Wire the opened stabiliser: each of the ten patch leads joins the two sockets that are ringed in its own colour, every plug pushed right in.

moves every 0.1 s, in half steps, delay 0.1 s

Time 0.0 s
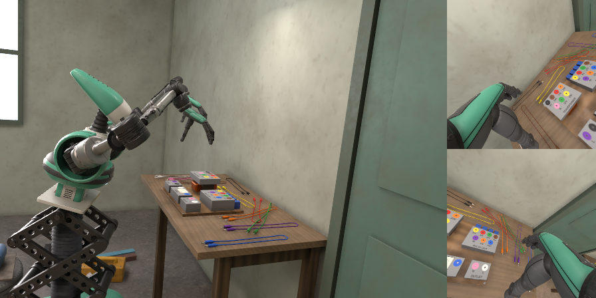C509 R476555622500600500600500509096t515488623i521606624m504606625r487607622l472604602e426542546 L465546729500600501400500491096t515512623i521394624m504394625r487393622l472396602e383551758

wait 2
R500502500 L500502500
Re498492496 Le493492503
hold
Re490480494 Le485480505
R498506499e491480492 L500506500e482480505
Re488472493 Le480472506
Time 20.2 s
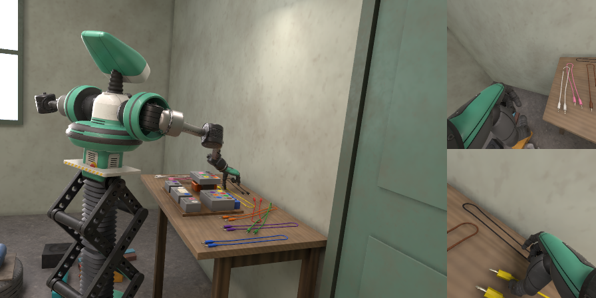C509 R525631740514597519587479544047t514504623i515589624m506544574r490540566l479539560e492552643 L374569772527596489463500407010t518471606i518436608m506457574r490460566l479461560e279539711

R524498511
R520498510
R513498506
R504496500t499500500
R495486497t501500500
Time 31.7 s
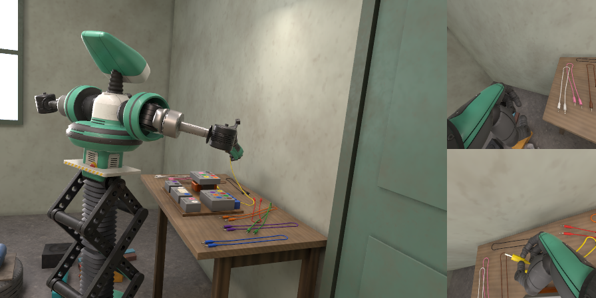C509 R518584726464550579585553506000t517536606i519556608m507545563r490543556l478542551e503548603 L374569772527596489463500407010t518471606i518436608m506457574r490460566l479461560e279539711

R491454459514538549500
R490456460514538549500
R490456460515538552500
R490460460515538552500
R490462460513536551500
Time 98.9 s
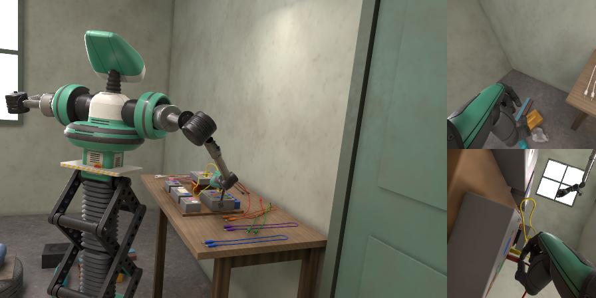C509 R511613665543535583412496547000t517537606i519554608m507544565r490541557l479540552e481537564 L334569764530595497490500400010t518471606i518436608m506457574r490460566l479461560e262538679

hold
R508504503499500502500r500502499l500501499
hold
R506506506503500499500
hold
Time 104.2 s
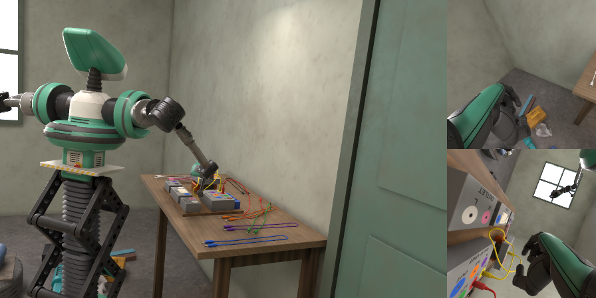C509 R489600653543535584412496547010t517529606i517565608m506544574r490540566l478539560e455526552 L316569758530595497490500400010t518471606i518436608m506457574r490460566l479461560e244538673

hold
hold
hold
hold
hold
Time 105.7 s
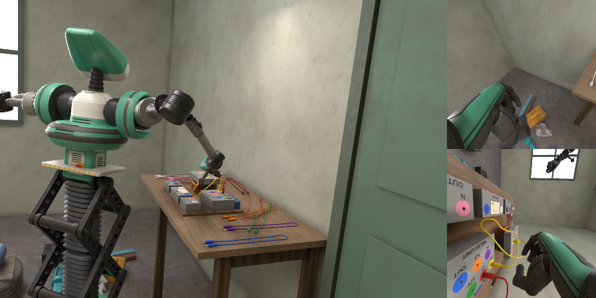C509 R499598659545560566427482566010t517529606i517565608m506544574r490540566l478539560e462518559 L317569759529596497490500400010t518471606i518436608m506457574r490460566l479461560e244538673

R553488536480542542500
R553492536483544541500
R553496536485546538500
R553498536489548536500
R554502534492552535500
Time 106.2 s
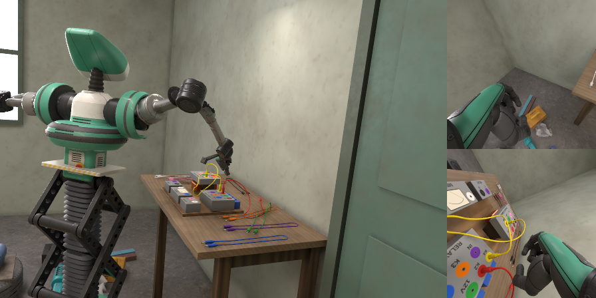C509 R512597668536586537466475591010t517529606i517565608m506544574r490540566l478539560e472509572 L317569759529596497490500400010t518471606i518436608m506457574r490460566l479461560e244538673

R555506533497554534500
R555510533501554532500
R555514533503554528500
R553520531507556526500
R553524531510556525500
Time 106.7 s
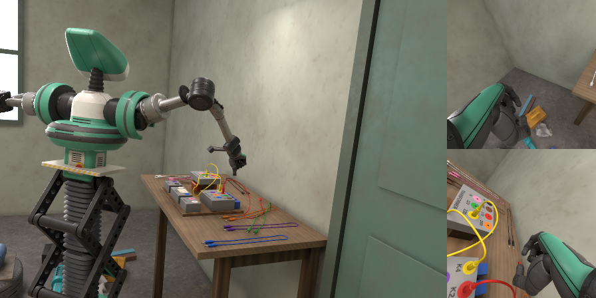C509 R525599676521596521518475595010t517529606i517565608m506544574r490540566l478539560e480508585 L317569759529596497490500400010t518471606i518436608m506457574r490460566l479461560e244538673

R555528530513556525500
R556532528516556524500
R555536530519556522500
R553538531519556522500
R553542531519556522500
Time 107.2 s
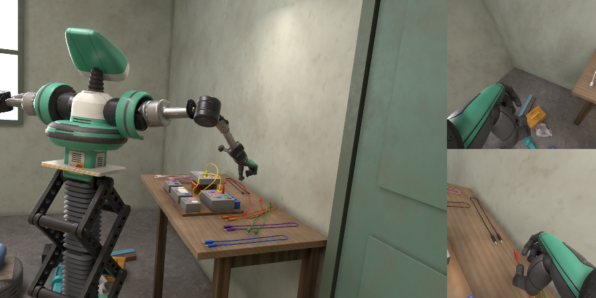C509 R538607684508596525567476570010t517529606i517565608m506544574r490540566l478539560e486525589 L317569759529596497490500400010t518471606i518436608m506457574r490460566l479461560e244538673

R553544531518554523500
R555548530518554523500
R553550529517554525500
R549554527517552522500
R547554527516550520500
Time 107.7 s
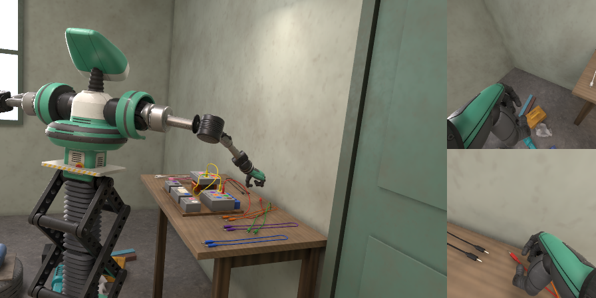C509 R551619693501592539596488526010t517529606i517565608m506544574r490540566l478539560e490541600 L317569759529596497490500400010t518471606i518436608m506457574r490460566l479461560e244538673

R538552522515542514500
R527548517512530510500
R515536510507518504500
R507524504
hold
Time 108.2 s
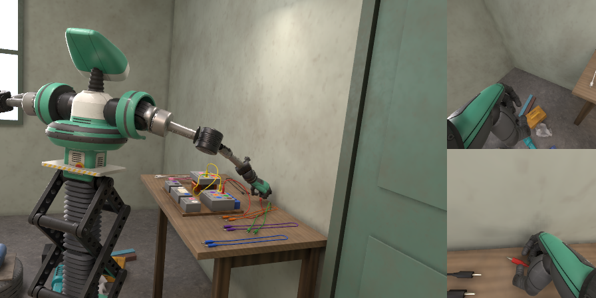C509 R560632698503587548600500494010t517529606i517565608m506544574r490540566l478539560e489554613 L317569759529596497490500400010t518471606i518436608m506457574r490460566l479461560e244538673

R501504498500500500500
hold
R500500500
hold
hold
R503506499500502500500
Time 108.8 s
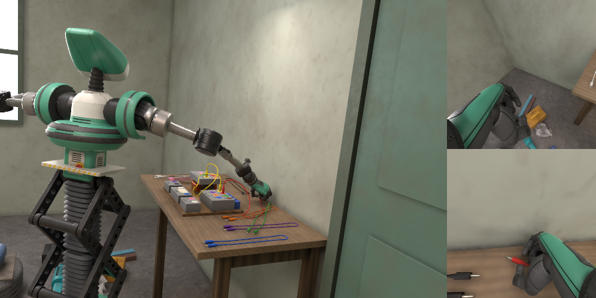C509 R560634698503587548600500493010t517529606i517565608m506544574r490540566l479539560e489556614 L317569759529596497490500400010t518471606i518436608m506457574r490460566l479461560e244538673

R504516500
R504520500500502500500
R502520501
R501514498
R498508499
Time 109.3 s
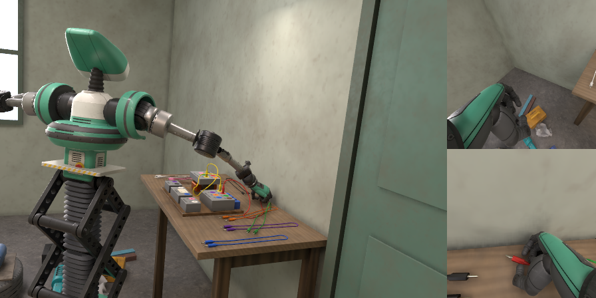C509 R561637698504587548600500491010t517529606i517565608m506544574r490540566l479539560e488558616 L317569759529596497490500400010t518471606i518436608m506457574r490460566l479461560e244538673

hold
hold
Rt500502500i500497500
Rt500505500i500495500
hold
Ri501495500
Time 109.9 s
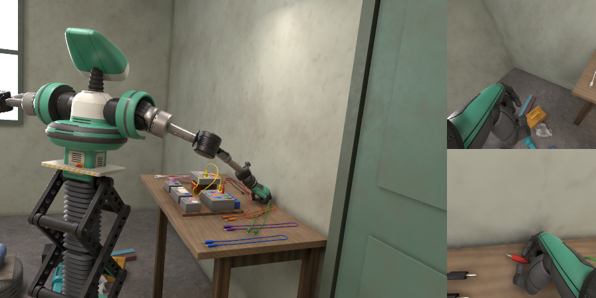C509 R561638698504587548600500491006t518532606i518562608m506544574r490540566l478539560e488558616 L317569759529596497490500400010t518471606i518436608m506457574r490460566l479461560e244538673

Ri501495500
Rt500501500i501495500
Rt500498500i500499500
Rt501507496i501492495m500500498r500500498l500501499
Rt502517490i503484489m500500497r500500497l501500497
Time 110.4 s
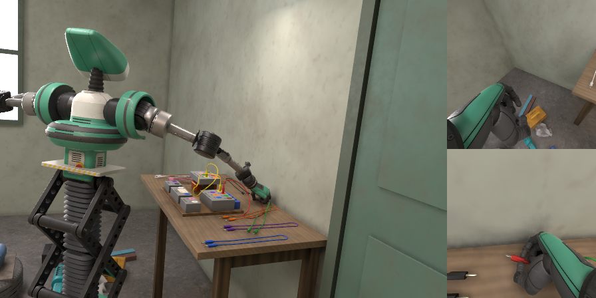C509 R561638698504587548600500491003t518533606i519558608m506544574r490540566l478539560e488558616 L317569759529596497490500400010t518471606i518436608m506457574r490460566l479461560e244538673

Rt503520488i504483487m500500497l501500497
Rt502515492i503487491m500500497r500500497l501501497
Rt501512495i502488494m500500497r500500497l501501497
Rt501510495i502490495m500500497
Rt501510495m500500497r500500497l500500498
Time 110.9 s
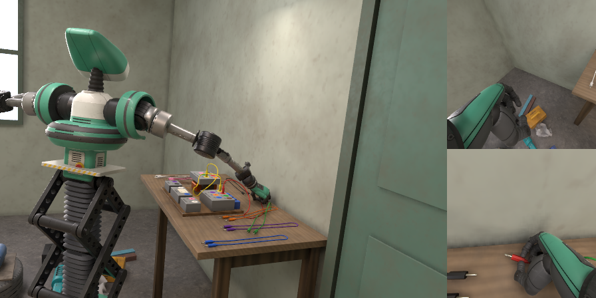C509 R561638698504587548600500491000t518536605i520556607m506544569r490540561l479540555e488559616 L317569759529596497490500400010t518471606i518436608m506457574r490460566l479461560e244538673

Rm500500497l500500498
hold
R500500500m500500497r500501498l500501498
R500488500
R500472500
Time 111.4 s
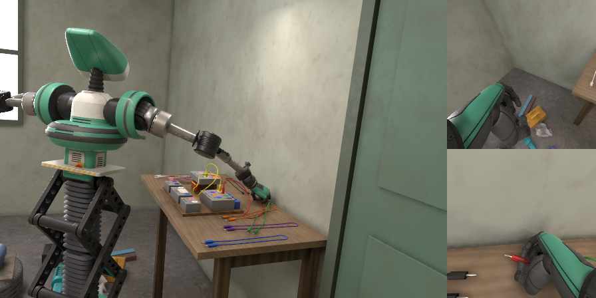C509 R561638698504587548600500491000t517536606i519556607m506544565r490541558l479541552e488558616 L317569759529596497490500400010t518471606i518436608m506457574r490460566l479461560e244538673

R500446500m500501498r500501498l500501499
R500426500
R500416500
R500422500r499502499
R500440500500500500500
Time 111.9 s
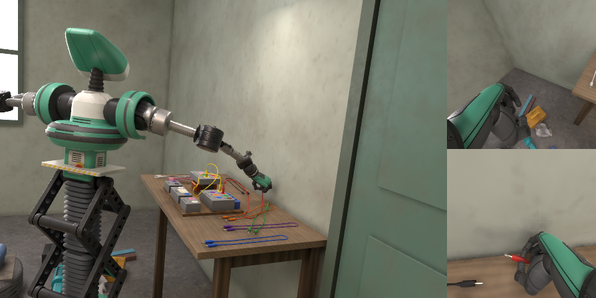C509 R561622698504587548600500491000t517536606i519556607m506545563r490542556l478542551e490551611 L317569759529596497490500400010t518471606i518436608m506457574r490460566l479461560e244538673

R500456500
R499472502
R500480500
hold
R500496500
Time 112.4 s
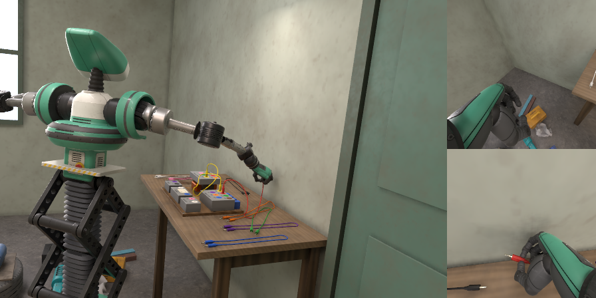C509 R561613698505587548600500491000t517536606i519556607m506545563r490543556l478542551e491547607 L317569759529596497490500400010t518471606i518436608m506457574r490460566l479461560e244538673

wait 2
B498502500
B493508500
B485517500
B478525500
B473531500
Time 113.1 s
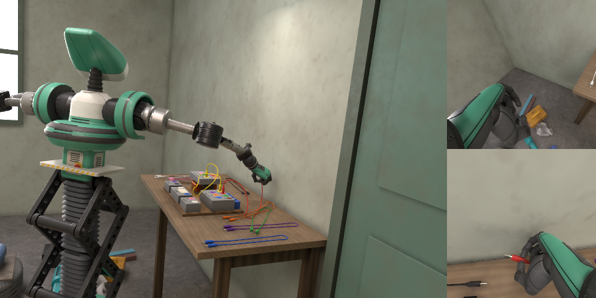C509 R558614697504588548600500491000t517536606i519556607m506545563r490543556l478542551e487547606 L315569758529596497490500400010t518471606i518436608m506457574r490460566l479461560e240538672

B470535500
B469535500
B471533500
B475528500
B481522500
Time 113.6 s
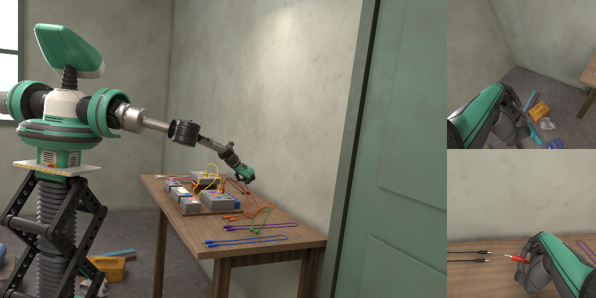C509 R535612688505587548600500491000t517536606i519556607m506545563r490543556l478542551e466547597 L292569749530596497490500400010t518471606i518436608m506457574r490460566l479461560e219538663

B488513500
hold
hold
hold
hold
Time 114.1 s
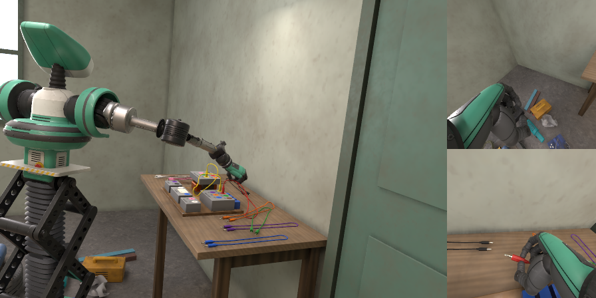C509 R528612685505587548600500491000t517536606i519556607m506545563r490543556l478542551e458547594 L284569745530595497490500400010t518471606i518436608m506457574r490460566l479461560e211538660

hold
hold
hold
hold
hold
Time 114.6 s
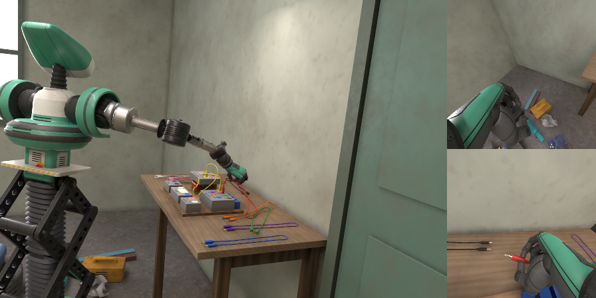C509 R528612685505587548600500491000t517536606i519556607m506545563r490543556l478542551e458547594 L284569745529596497490500400010t518471606i518436608m506457574r490460566l479461560e211538660

hold
hold
R495488504494498498500
R490476508485496498500
R482454517472490496500t503510495
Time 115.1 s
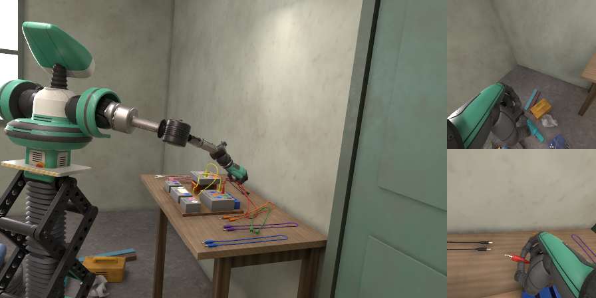C509 R528612685504588547600499492000t517536606i519556607m506545563r490543556l478542551e458547594 L285569746529596497490500400010t518471606i518436608m506457574r490460566l479461560e211538660

R474436522458484495500
R467424529446480492500t503512494i502489494
R463420533441476489500
R460424534438476489500t502514492i502486491
R460434534438476489500t502517490i500483489
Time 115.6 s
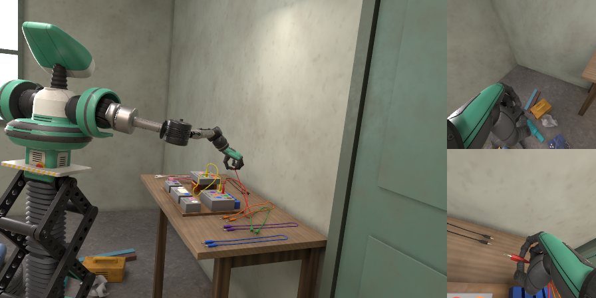C509 R521597690507599512599492508000t519536606i522556608m506545563r490543556l478542551e458547603 L285569746529596497490500400010t518471606i518436608m506457574r490460566l479461560e211538660

R460448534438476487500t503519488i502482487
R458462533439476485500t503521486i504480485
R458476533439476485500t504523484i505479483
R458488533438478482500e478496576
R457500530437482479500e474498576
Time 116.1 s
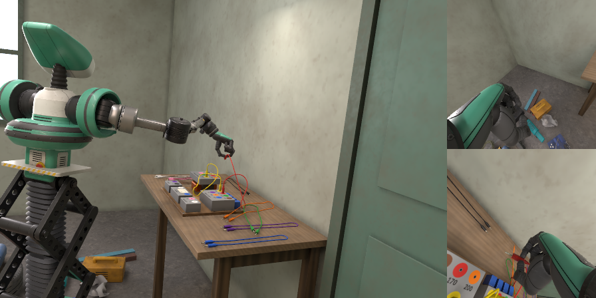C509 R511584696522590462594491534000t519536605i519556608m506545563r490543556l478542551e455547623 L285569746529596497490500400010t518471606i518436608m506457574r490460566l479461560e211538660

R457512530438484478500
R460524529441488477500
R462534526446492477500
R470540521456496479500
R479544515467498484500
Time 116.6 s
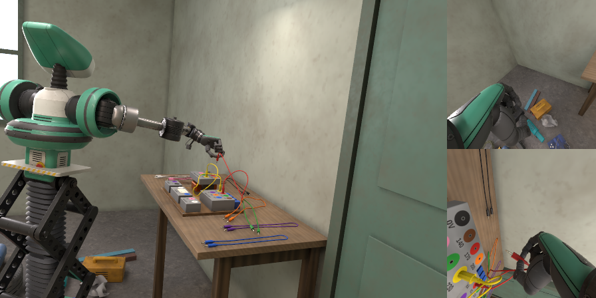C509 R501587702543552427587496549000t520536605i519556608m506545563r490543556l478542551e446549642 L285569746529596497490500400010t518471606i518436608m506457574r490460566l479461560e211538660

R489536507483500489500
R494526501493500496500
R498514499t501519488i504481487
Rt500515491i503485490m500501498r500501499l500501499
Rt499510494i502489493
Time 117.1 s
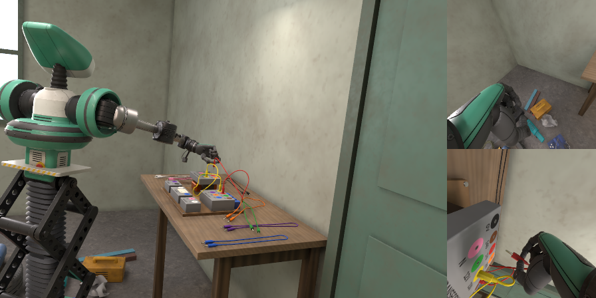C509 R498594704548536420587497550000t520536606i519556608m506545563r490543556l478542551e439554650 L285569746529596497490500400010t518471606i518436608m506457574r490460566l479461560e211538660

Rt500509495i502489493m500500499r500500499
Rm500500501l500499500
hold
hold
hold
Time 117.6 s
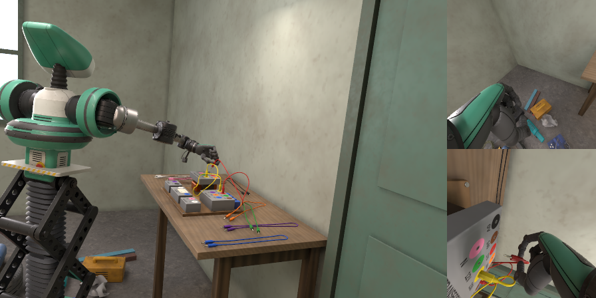C509 R498595704548537420587497550000t518535606i524555608m506546562r490543555l477542550e439554650 L285569746529596497490500400010t518471606i518436608m506457574r490460566l479461560e211538660

Rt502511494r500500501l501500501
hold
hold
hold
hold
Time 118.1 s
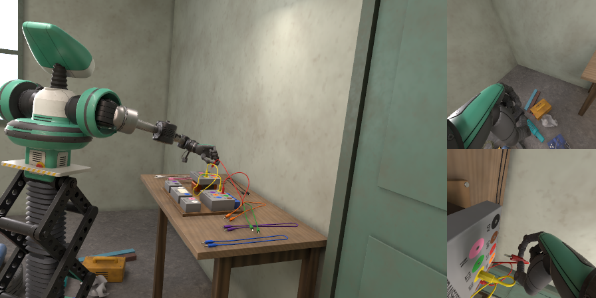C509 R498595704548537420587497550000t518535606i524555608m506546562r490543556l478542551e439554650 L285569746529596497490500400010t518471606i518436608m506457574r490460566l479461560e211538660

R502516501
R501530503t503511494i497489492
R501524503
hold
R500500500t502511494i501490494
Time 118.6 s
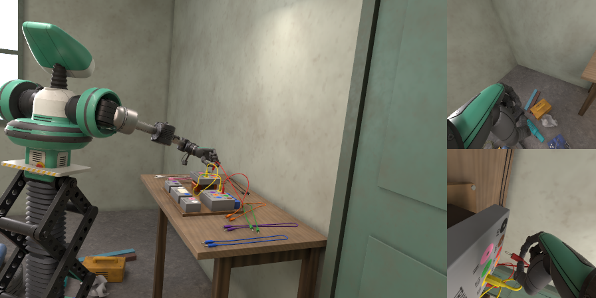C509 R498599704547537420587497550001t519535606i520556608m506546562r490543556l478542551e437556651 L285569746529596497490500400010t518471606i518436608m506457574r490460566l479461560e211538660

hold
hold
R499506502479500508500
R498514503458500514500
R495514504466500512500t501512493m500499501
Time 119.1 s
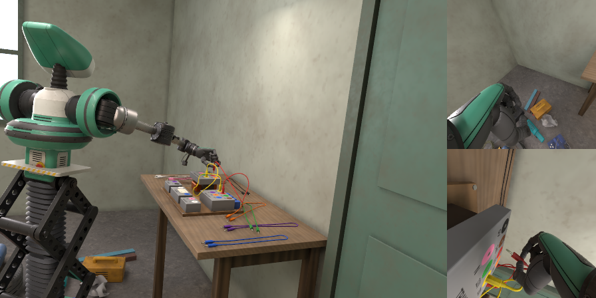C509 R499599704547533418587501550001t520535606i519556608m506546562r490543556l478542551e435556653 L285569745529596497490500400010t518471606i518436608m506457574r490460566l479461560e211538660

R496510502485500505500t502515492i503487492
R501506498
R501506498t501511494i502491494m500500499
Rt501513492i502488492
Rt501516491i503486491
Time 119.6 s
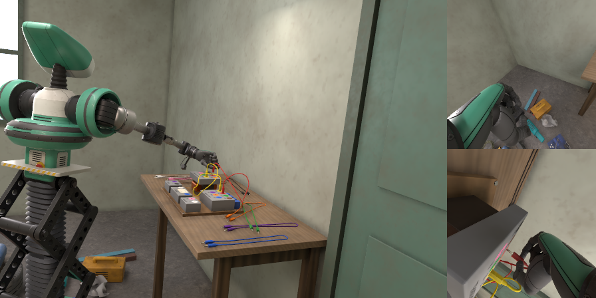C509 R498601704545522414586513549000t520535606i519556608m506545563r490543556l478542551e425558660 L284569746529596497490500400010t518471606i518436608m506457574r490460566l479461560e211538660

Rt502518489i503483488m500500501
Rt503520487i502481485m500500501
Rt504522485i504479483
Rt504523485
hold
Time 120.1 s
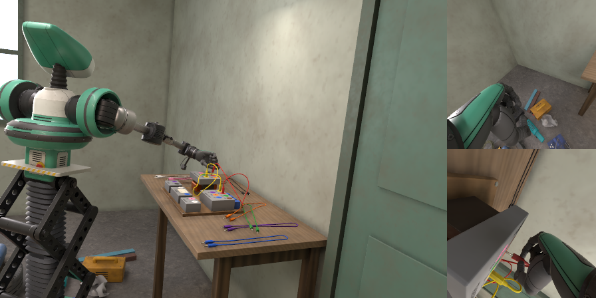C509 R498602704545523414586513549000t518536606i519556608m506545563r490543556l478542551e425558660 L284569746529596497490500400010t518471606i518436608m506457574r490460566l479461560e211538660

hold
R500504500
R500506500
hold
hold
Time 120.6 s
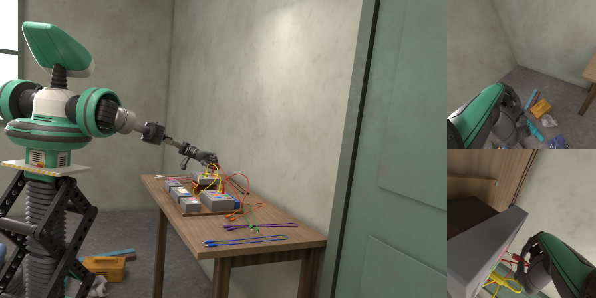C509 R498602704545523414586513549000t518536606i519556608m506545563r490543556l478542551e424558661 L284569746529596497490500400010t518471606i518436608m506457574r490460566l479461560e211538660

hold
R500498500
R500488500
R501486498
R501488498t502519488i504481486m500500499
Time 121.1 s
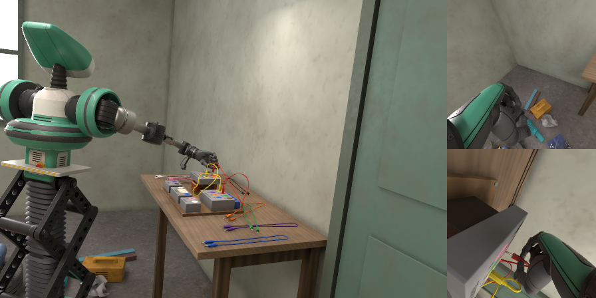C509 R498601704545523414586513549000t519536606i519556608m506545563r490543556l478542551e426558660 L285569746529596497490500400010t518471606i518436608m506457574r490460566l479461560e211538660

R502494497t501515491i503485489m500501498r500501498l500501499
R504498498t501510494i502489492
R504504498i502489493r500500499l500500499
R501506498m500500501
R500508500
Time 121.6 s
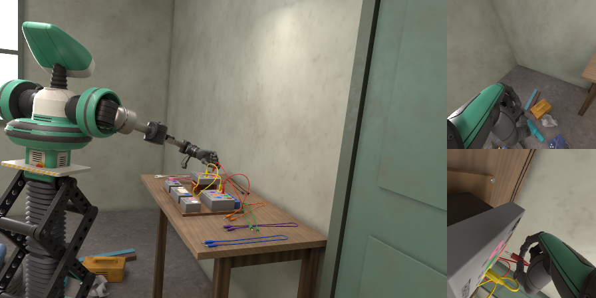C509 R499600704545523414586513549000t519536606i522556608m506546561r490544554l478543550e427557659 L285569746529596497490500400010t518471606i518436608m506457574r490460566l479461560e211538660

R500508500
R500508500i498489492r500500501l501500501
hold
R500502500
Rt502510495
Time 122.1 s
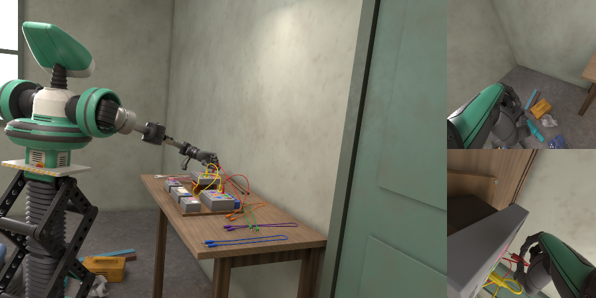C509 R499602704545522414586513549000t519536606i520556608m506546562r490543555l478542550e425558660 L285569746529596497490500400010t518471606i518436608m506457574r490460566l479461560e211538660

R500502500i501489493
hold
Rt503513493i502487491m500499501
Rt503516491i502485489
Rt504518489i504483487
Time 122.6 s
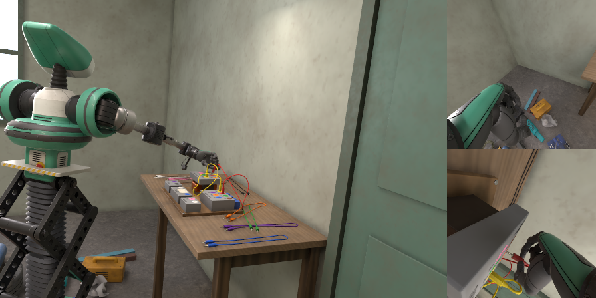C509 R499602704545523414586513549001t518535606i519556608m506545562r490544556l478542551e425558660 L285569746529596497490500400010t518471606i518436608m506457574r490460566l479461560e211538660

Rt504520488i505481486
Rt504522486i505479484
Rt504524485i505479483
R500504500
R500506500t504523484
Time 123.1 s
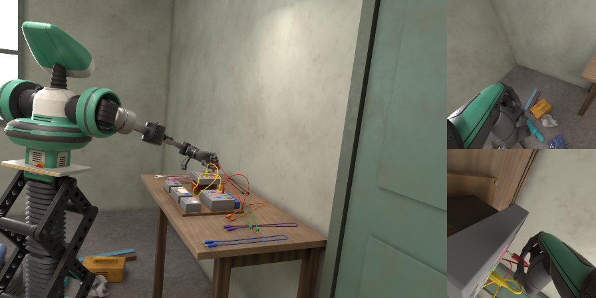C509 R499602704545523414586513549000t518536606i519556608m506545563r490544556l478542551e425558660 L284569746529596497490500400010t518471606i518436608m506457574r490460566l479461560e211538660

hold
hold
hold
R500496500
R500488500
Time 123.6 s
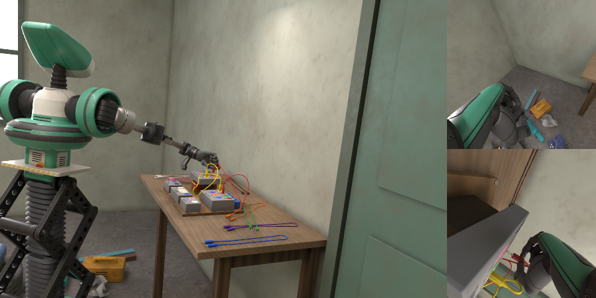C509 R499602704545523414586513549000t518536606i519556608m506545563r490544556l478542551e424558661 L284569745529596497490500400010t518471606i518436608m506457574r490460566l479461560e211538660

R501486498
R498490499t502519488i504481486m500501499
R493494503t501515491i503485489m500501498r499501499l500500499
R491496506t501511494i502489492
R493502507t501510494i502490493r500500499
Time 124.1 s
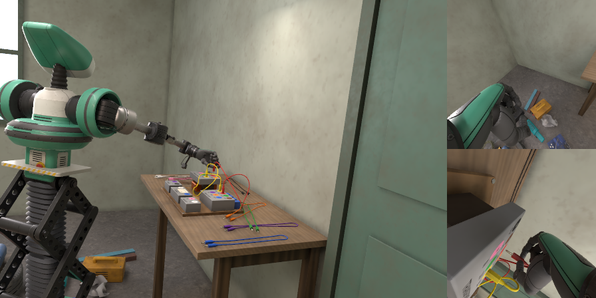C509 R498600704545523414586513549000t520536606i519556608m506546562r490544555l478542550e427557659 L285569746529596497490500400010t518471606i518436608m506457574r490460566l479461560e211538660

R498506503m500500501r500499500
R500508500
R501508498
R500508500
hold
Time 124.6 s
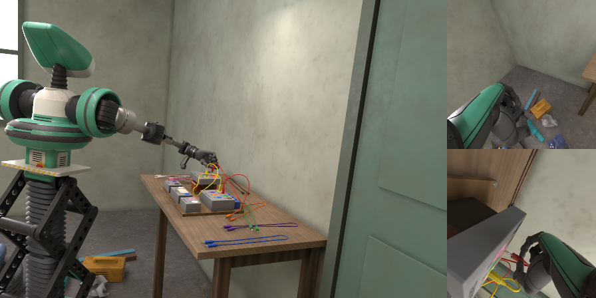C509 R498601705545522414586513549000t520536606i521556608m506546562r490543555l478542550e424558661 L285569746529596497490500400010t518471606i518436608m506457574r490460566l479461560e211538660

R497504501t501511494i500488491r500500501l501500501
Rt502514493i501486490
Rt502516491i501484488
Rt503519489i503482486
Rt504521487i505480485
